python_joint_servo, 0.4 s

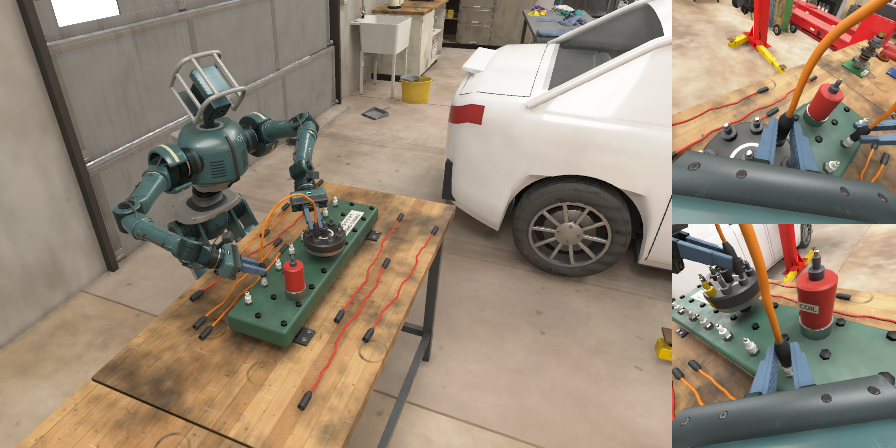R joints 88 56 -86 61 142 -58 -68, 642 -322 150, 49 72 -49, 83 -56 0, 18. L joints 111 -2 -116 58 86 -27 43, 684 -129 215, 71 -49 -50, -56 -83 1, 17. Torso joints 338. Base. Camera 1547 -1019 990, -56 64 -53, 76 65 -2
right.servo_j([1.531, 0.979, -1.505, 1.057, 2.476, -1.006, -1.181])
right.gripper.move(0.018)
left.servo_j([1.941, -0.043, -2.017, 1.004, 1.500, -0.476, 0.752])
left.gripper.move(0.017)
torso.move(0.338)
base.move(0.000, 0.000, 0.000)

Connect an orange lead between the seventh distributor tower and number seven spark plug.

right.servo_j([1.435, 0.951, -1.483, 1.011, 2.498, -0.982, -1.261])
right.gripper.move(0.000)
left.servo_j([1.913, -0.063, -2.057, 0.980, 1.502, -0.441, 0.763])
left.gripper.move(0.000)
torso.move(0.337)
